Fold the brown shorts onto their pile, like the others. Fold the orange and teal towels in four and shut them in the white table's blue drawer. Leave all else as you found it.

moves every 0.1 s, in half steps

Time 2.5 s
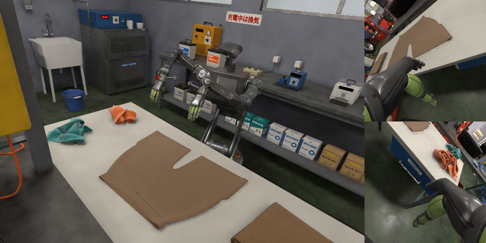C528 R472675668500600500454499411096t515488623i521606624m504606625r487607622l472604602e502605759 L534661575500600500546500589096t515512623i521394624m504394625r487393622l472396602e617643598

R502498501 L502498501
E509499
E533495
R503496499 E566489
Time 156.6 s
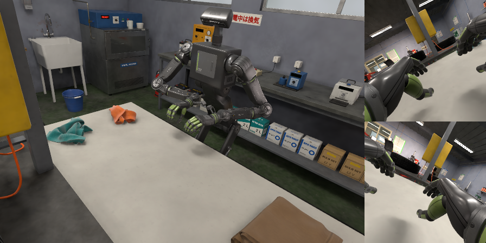C528 R502658554465572440442433454050t515514624i521579625m504579625r487580622l473582610e473636634 L524659526434572478557567547051t515486624i521421625m504420625r487420622l472417610e642642573

B502444499
B502447498
B502451499
B502455499
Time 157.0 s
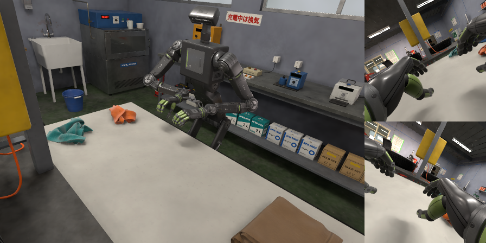C528 R485658570464572440442433454050t515514624i521579625m504579625r487580622l473582610e456636651 L507659543434572478558567546051t515486624i521421625m504420625r487420622l472417610e625642590

B502459499
B502462499
B502466499
B501471499
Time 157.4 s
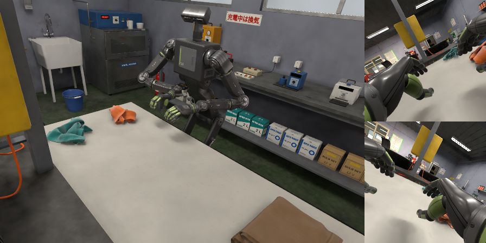C528 R473658582464572441442433454050t515514624i521579625m504579625r487580622l473582610e444636664 L495659555434572479558567546051t515486624i521421625m504420625r487420622l472417610e613642601

B501476499
B501481500
B501486500
B500490500
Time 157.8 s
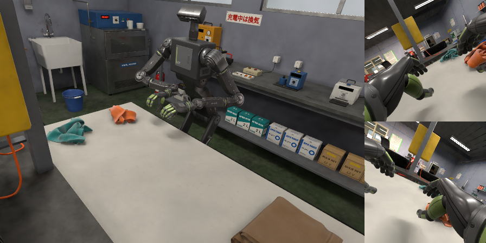C528 R468658588464572441441433454050t515514624i521579625m504579625r487580622l473582610e438636670 L489659560434572479558567546051t515486624i521421625m504420625r487420622l472417610e607642608

hold
hold
hold
hold
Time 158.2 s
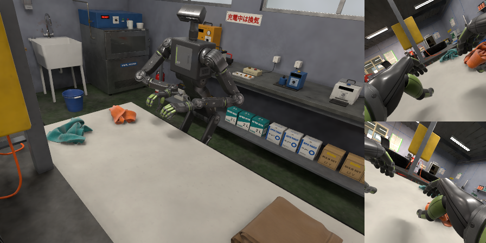C528 R468658588464572441442433454050t515514624i521579625m504579625r487580622l473582610e437636671 L490659560433572479558567546051t515486624i521421625m504420625r487420622l472417610e606642608

hold
hold
E497499
E479496
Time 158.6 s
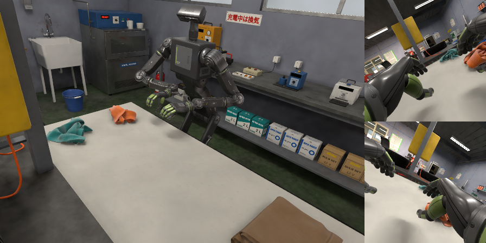C528 R468658588464572441442433454050t515514624i521579625m504579625r487580622l473582610e437636671 L489659560434572479558567546051t515486624i521421625m504420625r487420622l472417610e606642608

E451492
E425487
E415486
E429488
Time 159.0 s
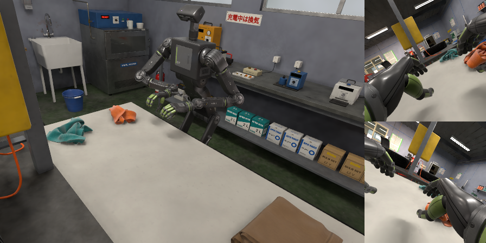C528 R468658588464572441442433454050t515514624i521579625m504579625r487580622l473582610e437636671 L489659560433572479558567546051t515486624i521421625m504420625r487420622l472417610e606642608

hold
hold
hold
hold
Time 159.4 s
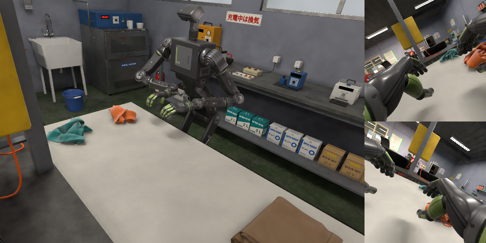C528 R468658588464572441442433454050t515514624i521579625m504579625r487580622l473582610e437636671 L489659560434572479558567546051t515486624i521421625m504420625r487420622l472417610e606642608

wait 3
B500498500
B503487502
B506472505
B509459507
